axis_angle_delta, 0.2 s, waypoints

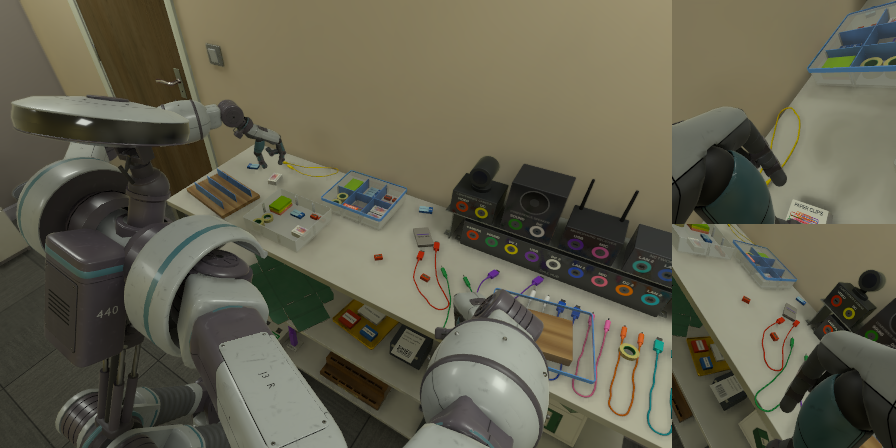R 392 -567 164, 1 -1 -100, 87 50 0, 19, tips 21 31 153, 23 86 155, 9 55 93. L 799 367 93, -1 -1 -100, -84 54 0, 24, tips 21 -27 153, 22 -89 155, 9 -54 93. Base. Camera -162 -666 943, 60 46 -65, 58 -82 -5

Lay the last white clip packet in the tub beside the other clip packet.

right position: 0.0 0.0 0.0; gripper: 1.9; thumb: 0.0 0.0 0.0; index: -0.1 0.0 0.0; middle: 0.0 0.0 0.0
left position: 0.2 -0.1 0.0; rotation: 0.01 -0.04 1.00 17.0; gripper: 2.5; thumb: 0.0 0.0 0.0; index: 0.0 0.0 0.0; middle: 0.0 0.0 0.0
base: 0.0 0.0 0.0
